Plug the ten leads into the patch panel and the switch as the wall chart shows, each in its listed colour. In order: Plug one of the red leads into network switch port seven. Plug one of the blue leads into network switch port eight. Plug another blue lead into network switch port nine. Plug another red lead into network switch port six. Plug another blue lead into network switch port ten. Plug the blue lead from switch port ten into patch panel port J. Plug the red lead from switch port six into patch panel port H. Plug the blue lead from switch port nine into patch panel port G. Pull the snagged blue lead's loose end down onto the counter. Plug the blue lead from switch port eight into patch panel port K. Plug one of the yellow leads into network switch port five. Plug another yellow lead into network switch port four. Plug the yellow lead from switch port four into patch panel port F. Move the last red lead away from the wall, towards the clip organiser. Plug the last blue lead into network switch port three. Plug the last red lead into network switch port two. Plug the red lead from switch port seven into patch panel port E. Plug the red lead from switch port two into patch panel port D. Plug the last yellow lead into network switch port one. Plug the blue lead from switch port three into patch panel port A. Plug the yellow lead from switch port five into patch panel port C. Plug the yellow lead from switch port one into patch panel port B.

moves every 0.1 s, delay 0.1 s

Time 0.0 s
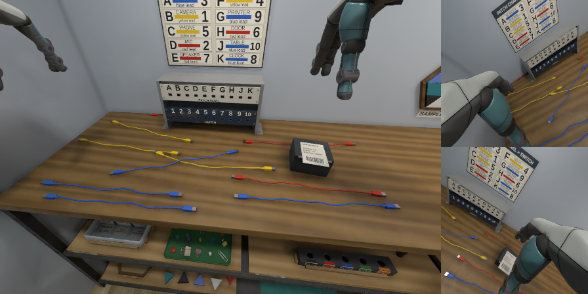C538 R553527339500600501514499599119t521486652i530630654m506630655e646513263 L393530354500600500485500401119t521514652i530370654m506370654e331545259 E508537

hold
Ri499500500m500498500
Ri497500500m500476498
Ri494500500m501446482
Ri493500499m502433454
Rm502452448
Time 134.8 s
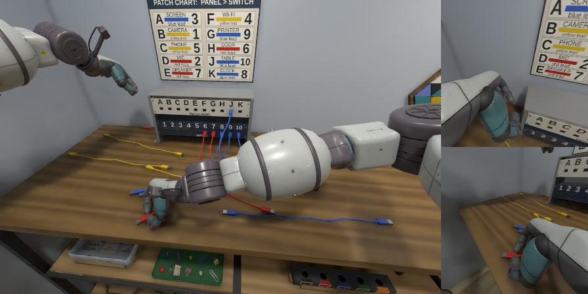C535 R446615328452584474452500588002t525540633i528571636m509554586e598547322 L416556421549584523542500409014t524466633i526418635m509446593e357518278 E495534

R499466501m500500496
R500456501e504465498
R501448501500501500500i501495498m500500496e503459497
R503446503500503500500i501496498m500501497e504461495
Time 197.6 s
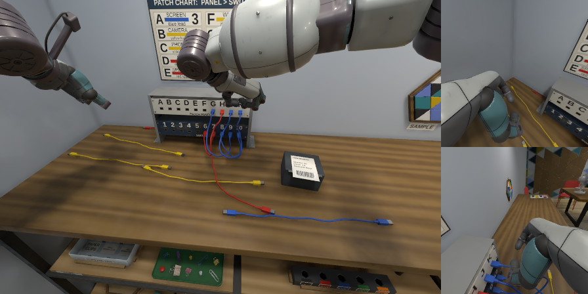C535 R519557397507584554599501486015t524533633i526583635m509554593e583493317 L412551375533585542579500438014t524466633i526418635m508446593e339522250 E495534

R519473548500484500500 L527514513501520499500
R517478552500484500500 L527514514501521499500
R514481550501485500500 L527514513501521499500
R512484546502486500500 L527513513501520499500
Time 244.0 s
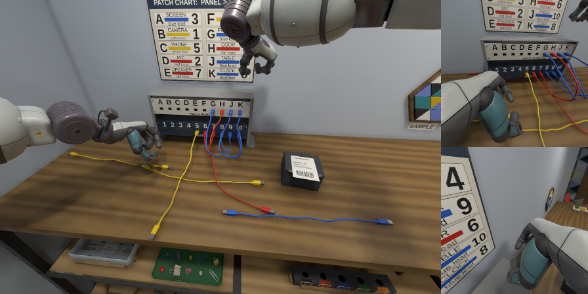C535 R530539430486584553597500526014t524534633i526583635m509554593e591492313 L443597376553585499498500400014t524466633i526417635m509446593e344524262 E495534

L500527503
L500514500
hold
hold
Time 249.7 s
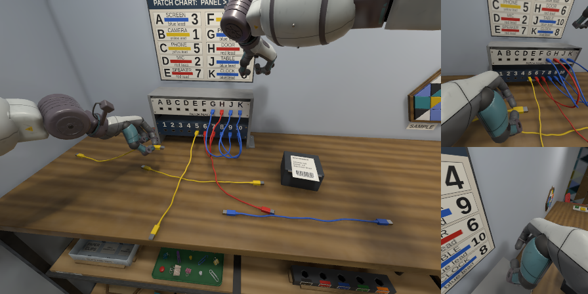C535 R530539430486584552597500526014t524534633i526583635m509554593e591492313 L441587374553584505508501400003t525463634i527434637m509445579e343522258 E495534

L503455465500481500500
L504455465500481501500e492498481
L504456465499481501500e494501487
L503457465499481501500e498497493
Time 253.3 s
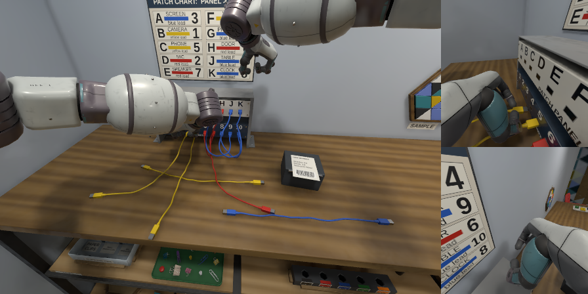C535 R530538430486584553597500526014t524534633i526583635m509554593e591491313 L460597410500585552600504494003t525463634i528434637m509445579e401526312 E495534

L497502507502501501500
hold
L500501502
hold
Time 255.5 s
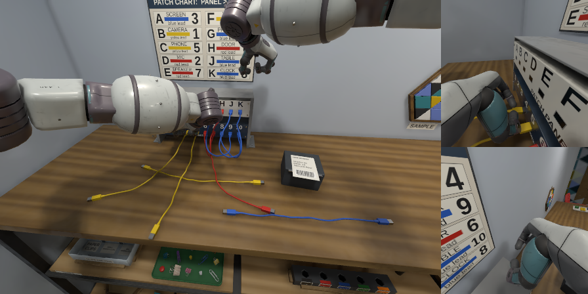C535 R530538430486584553597500526014t524534633i526583635m509554593e591492313 L459598415499584554600504495003t523462634i528434637m509445578e404527314 E495534

L500501501t504478490i505520485m500500501
L499500500t503486494i502508492m500501506
Lt502496498i500493497m500502510
L500500499t501499500i499488499m500500508
L501501496500497500500t501500500i498488499m499499508
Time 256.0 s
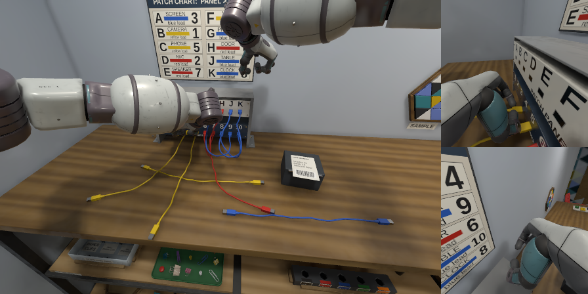C535 R530538430486584553597500526014t524534633i526583635m509554593e591491313 L459598414499584554600504495002t523461633i528430634m509446586e403527313 E495534

L502501492500495500500i498492501m499499506
L505502490500495499500i499498500
L505502490500495499500
L504502493
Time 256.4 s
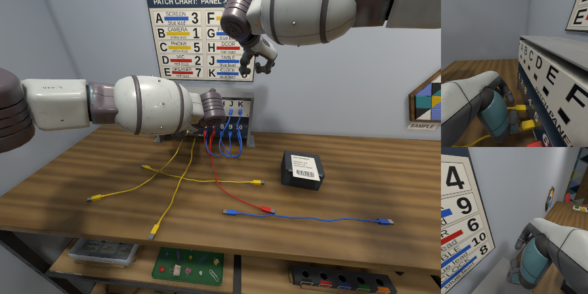C535 R530538430486584553597500526014t524534633i526583635m509554593e591491313 L460598411497584554600503500008t524461633i526421635m508445593e405528314 E495534

Li500501500
L500500499500500500500t500501501
L500500500
Lt499499501i500502500
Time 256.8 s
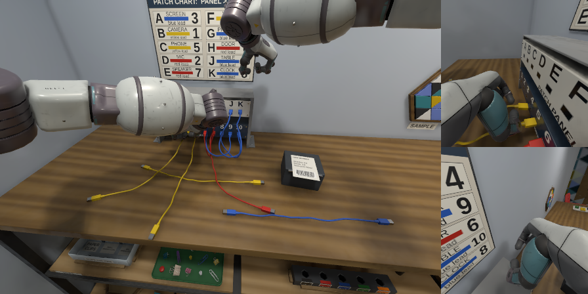C535 R530538430486584553597500526014t524534633i526583635m509554593e591491313 L461598410496584554600503503008t525461633i526421635m508445593e405528314 E495534

Lt499495500i500505500
Li501505500
Lt500496500i501505500
Lt500497500i501505500
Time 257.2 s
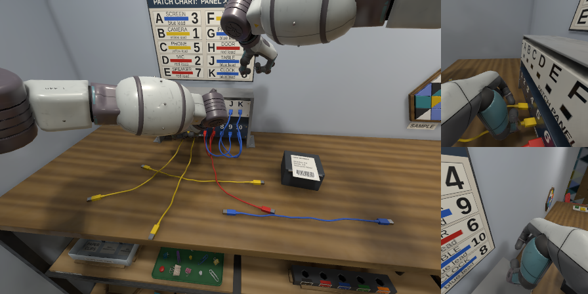C535 R530538430486584553597500526014t524534633i526583635m509554593e591491313 L461598410496584554600503503002t524458634i527426635m508445593e405528314 E495534

Lt500497500i500505500
Lt500496499i500505500
Lt500496499i501505500
Lt500496500i501505500
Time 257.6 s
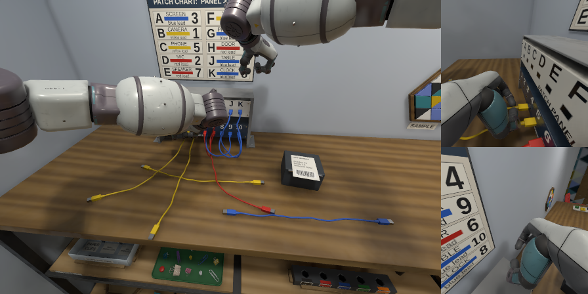C535 R530538430486584553597500526014t524534633i526583635m509554593e591491313 L461598410496584554600503503000t524455634i527431636m508445593e405528314 E495534

Lt500496500i501505499
Lt500495500i501505499
Lt500499499i500501499
Lt501491495i501509495m500500498
Lt502483490i503516489m501501496
L500501501t503478486i504521485
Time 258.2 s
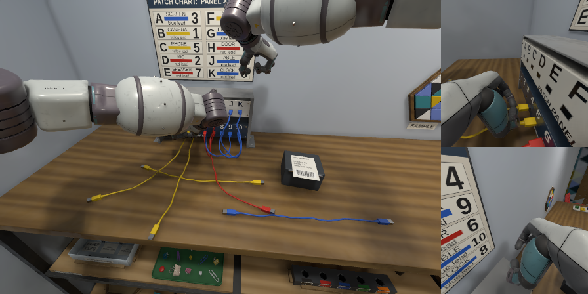C535 R530538430486584553597500526014t524534633i526583635m509554593e591491313 L461598410496584554600503503000t524453634i528435636m508445593e405528314 E495534

L500501503m500500496
L500502506m500500496
L501502508m500500496
L501503509m500500496
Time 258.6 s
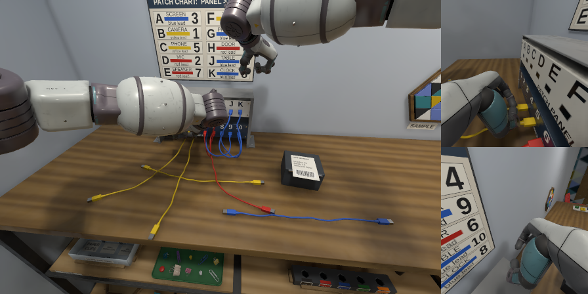C535 R530538430486584553597500526014t524534633i526583635m509554593e591492313 L461598411496584554600503502000t524452634i528435636m509446587e406528315 E495534

L501503510i504520486m500500496
L501503511m500500496
Lm500500496
L500503507m500499497
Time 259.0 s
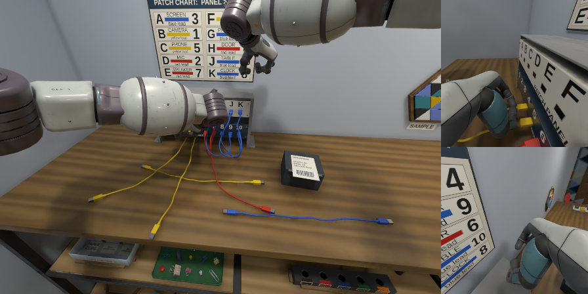C534 R530538430486584553597500526014t524534633i526583635m509554593e591492314 L462599413496584554600503502000t524452633i528435635m509446582e407529315 E495534

Lm500499498
hold
Lm500499499
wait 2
L500502503t503481489i504517488m500500501
L499501499t501494495i501504495m500501506
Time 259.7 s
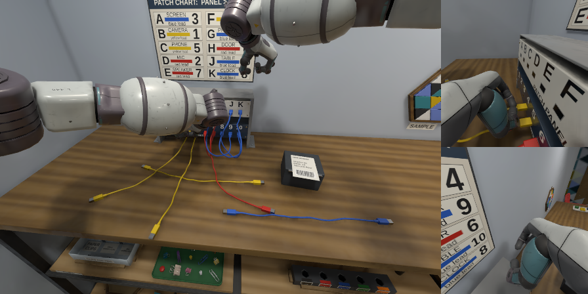C534 R530538430486584553597500526014t524534633i526583635m509554593e591492314 L462599413496584554600503502000t524452634i528435635m509444579e407529315 E495534

L499501499t500508499i498488499m500503510
L499500499t500514500i498483500m500501508
L499495494t500516501i498482501
L499489488t500514502i499491501m500499506
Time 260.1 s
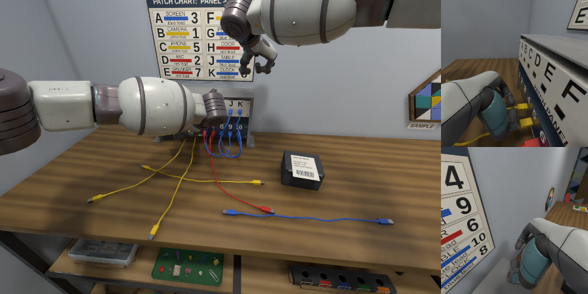C535 R530539430486584553597500526014t524534633i526583635m509554593e591491313 L461598412496584554600503502006t524460632i526422635m509446588e406529314 E495534

L499480480t500508501i500498500m500500505
L498472474t500500501
L497461473t500497500i500501500
L496454475e489461487
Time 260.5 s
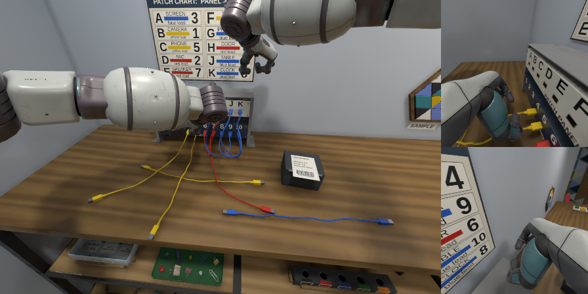C535 R530538430486584553597500526014t524534633i526583635m509554593e591491313 L460590403496584554600503502017t524469634i526417635m509446593e401524312 E495534

L490450482500502500500t500498499e487451482
L481452491500505500500
L465468503499510500500t500499500
R497501500 L452484514499514500500
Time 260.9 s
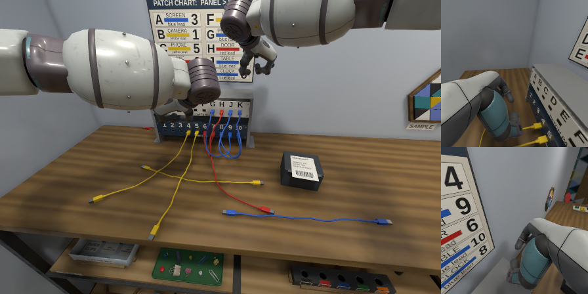C535 R530539430486584553597500526014t524534633i526583635m509554593e591492314 L455571398499584555600503498014t524466633i526418635m509446593e394509306 E495534

R491503496500497500500 L444497520500516499500e448510469
R484506489500494500500 L444500522501517499500e450516469
R476509481500490500500 L445501522501517499500e454515468
R469512475500487500500 L446500522501517499500e460513469
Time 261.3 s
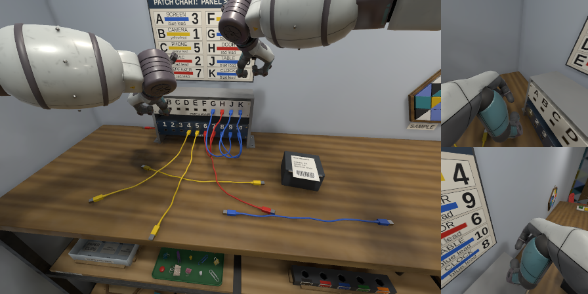C535 R526541427483584552595500531014t524534633i526583635m509554593e592492313 L435570405511585552597502476014t524466633i526418635m509446593e376511294 E495534

R463516471500485500500 L446502522501516499500e465513471
R460517470500484500500 L445503522501516499500e469514473
R457517470499483500500 L448502521502515499500e473514475
R458517469499483501500 L453502519502514499500e479512480
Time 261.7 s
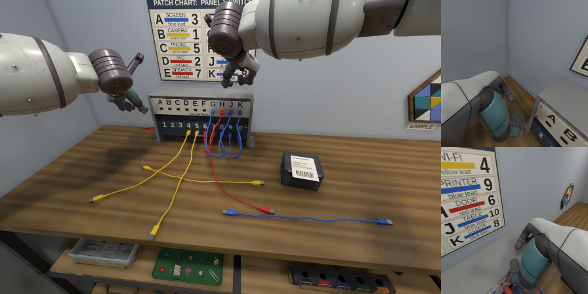C535 R510547415473584548586499550014t524534633i526583635m509554593e595492312 L413571414523585547589501455014t524466633i526418635m509446593e362516282 E495534

R458516469499483501500 L464501515501511499500
R459516469499483501500 L474500511501508500500
R458517469499483500500 L487501506501504500500
R458517470500482500500e496504503
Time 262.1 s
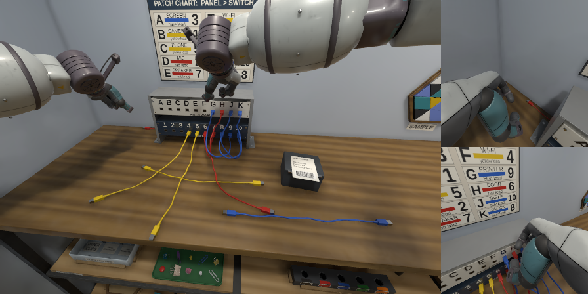C535 R492554403463584540572500569014t524534633i526583635m509554593e595494313 L400572419531585544582500442014t524466633i526418635m509446593e355520277 E495534

R457517470500482501500e494504504
R458517469499483501500e494506505
R458515469499483501500e491508507
R458516470499483501500e490508507
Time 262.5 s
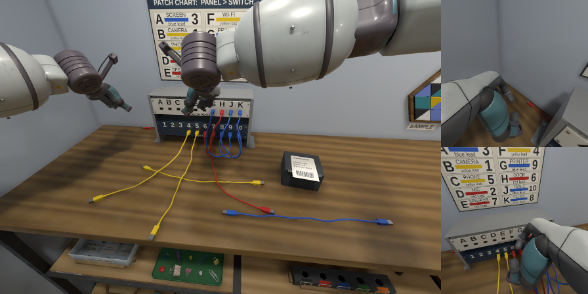C535 R474560389455584529554499584014t524534633i526583635m509554593e592495314 L400572419531584544582500442014t524466633i526418635m509446593e355520276 E495534

R457516470500483501500e488506507
R457517470500483500500
R457517470500483500500
R457517470500483501500
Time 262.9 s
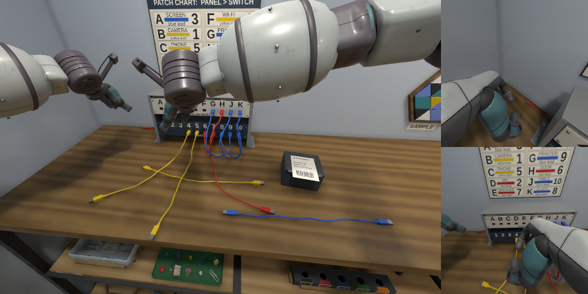C535 R457567377449584518532499595014t524534633i526583635m509554593e587498317 L400572419531584544582500442014t524466633i526418635m509446593e355520276 E495534

R457516470499483501500e482510509
R457516470499482501500e479508508
R457516471500482501500e478509508
R457517470500483501500e476512509
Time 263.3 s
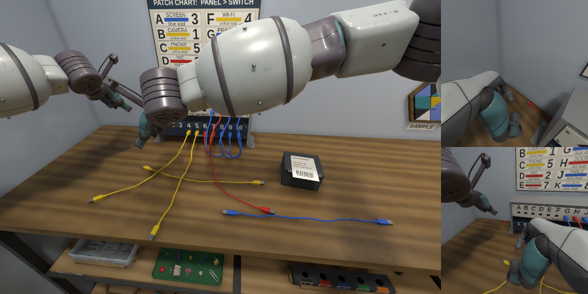C535 R439573364446584505508500600014t524534633i526583635m509554593e578501321 L400572419531584544582500442014t524466633i526418635m509446593e355520276 E495534

R457516470500483501500e474513509
R457516470500483501500e472512508
R457518470499483500500e470514508
R457519472500484500500e469513507
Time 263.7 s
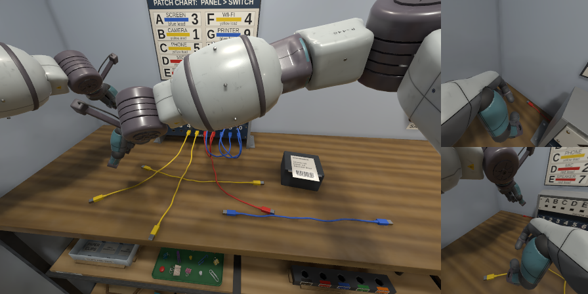C535 R421580350446584492484500599014t524534633i526583635m509554593e568506325 L400572419531584544582500442014t524466633i526418635m509446593e355520276 E495534

R461526475500485501500e470517507
R468535479500488501500
R481541488499493501500
R493544495500497501500
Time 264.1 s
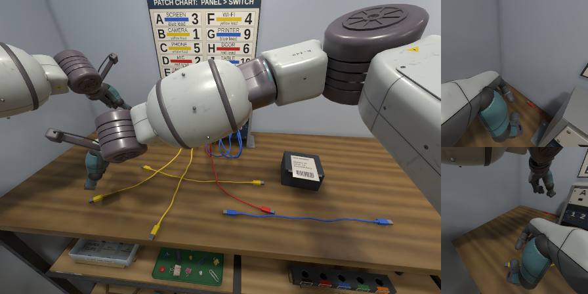C535 R407592340449584482466500594014t524534633i526583635m509554593e555512328 L400572419531584544582500442014t524466633i526418635m509446593e355520276 E495534

R500537500 L500500500
R501527500e499522504
R500514500e498509501 Le500499499
Re498501500
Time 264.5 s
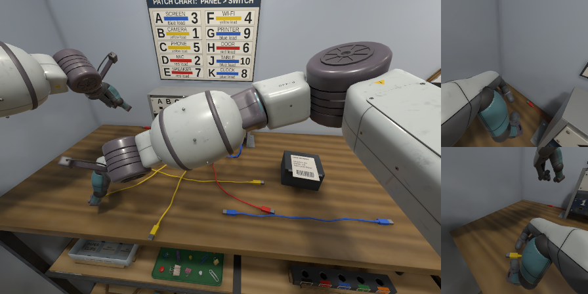C535 R406604339449584481465500593014t524534633i526583635m509554593e553523330 L400571419531584544582500442014t524466633i526418635m509446593e355520276 E495534

hold
hold
hold
R500500501
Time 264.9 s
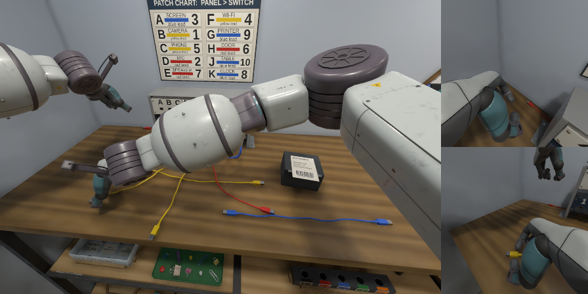C535 R406606340449584481465500594014t524534633i526583635m509554593e552525330 L400572419531584544582500442014t524466633i526418635m509446593e355520276 E495534

hold
hold
R496506506
R493512512500499500500
R491518514
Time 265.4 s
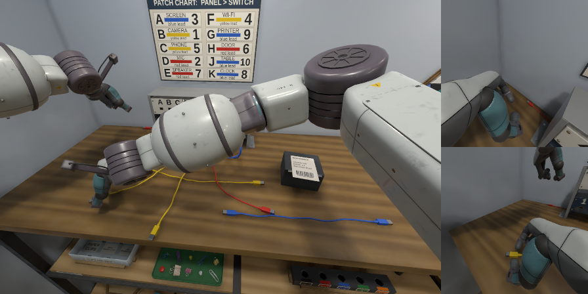C535 R405607341449584481465499594014t524534633i526583635m509554593e552525330 L400572419531584544582500442014t524466633i526418635m509446593e355520276 E495534

R493518513500499500500
R495518508
R498516503
R500511500500500500500
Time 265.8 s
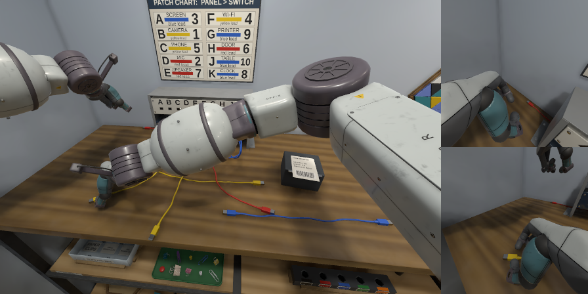C535 R403614345449584480463500593014t524534633i526583635m509554593e549530331 L400572419531584544582500442014t524466633i526418635m509446593e355520276 E495534

hold
hold
R500503500
hold
hold
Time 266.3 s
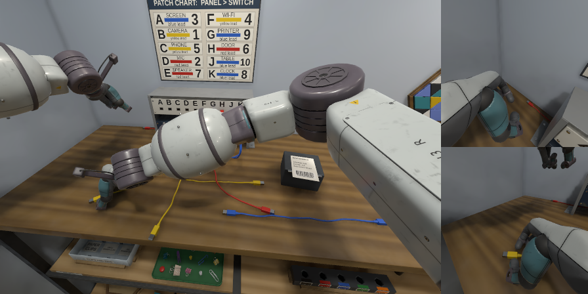C535 R402616345449584480463500593014t525534633i526582635m509554593e548532331 L400572419531584544582500442014t524466633i526418635m509446593e355520276 E495534

Rt499502500i500497500
Rt499504500i500495500
hold
Ri500496501
Ri501496501
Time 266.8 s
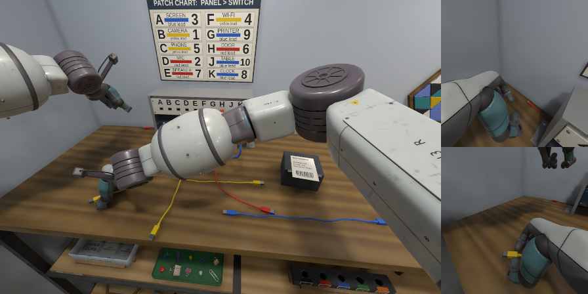C535 R402616345449584480463500593009t525537633i526578635m509554593e548532331 L400572419531584544582500442014t524466633i526418635m509446593e355520276 E495534

Rt499502500i501495500
Rt499502501i501495500
Rt499503501i500495500
Rt499504501i500495500
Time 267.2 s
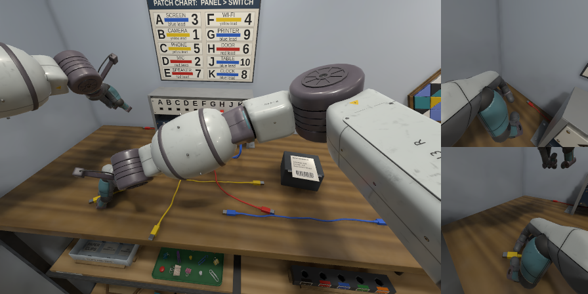C535 R402616345449584480463500593004t525539633i527572636m509554593e548532331 L400572419531584544582500442014t524466633i526418635m509446593e355520276 E495534

Rt499500500i500499499
Rt500504498i501496497m500500497
Rt500507496i502493495m500499496
Rt500509497i502492496
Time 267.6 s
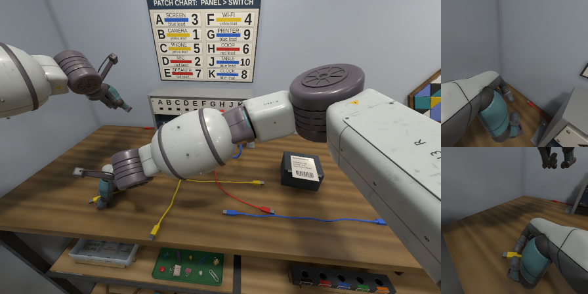C535 R402616345449584480463500593003t525540632i527571635m509554592e548532331 L400572419531584544582500442014t524466633i526418635m509446593e355520276 E495534

Rt500509497i502491496m500500496
R500496501i501491496m500500496
R500487501m500500496
R500472501t500508497i501492496m500500496
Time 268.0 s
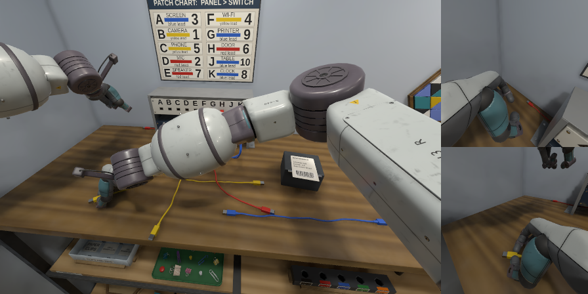C535 R402615345449584480463500593001t525541632i528570635m509554587e548532331 L400572419531584544582500442014t524466633i526418635m509446593e355520276 E495534

R500459500t500505499i501495498m500500496e504467496
R501449500500501500500t500504499m500500496e503458493 Le500502501
R502445501500502500500m500500496e504454491
R507449505500506500500m500501497 Le500497499
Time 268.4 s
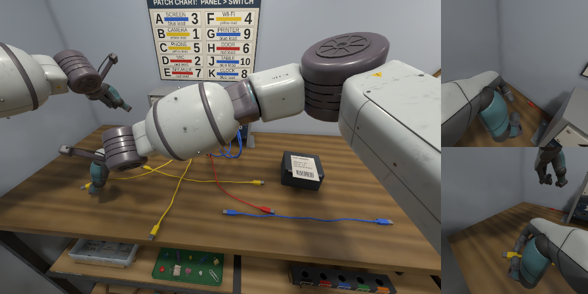C535 R403598346449584481464500593001t525540633i528570636m509554582e550521329 L400572419531584544582500442014t524466633i526418635m509446593e355521276 E495534

R516465509500512499500
R523477513500518500500m500502499
R525488515500520500500t500505498i501494497
R524493514500520499500t500506498i501493497
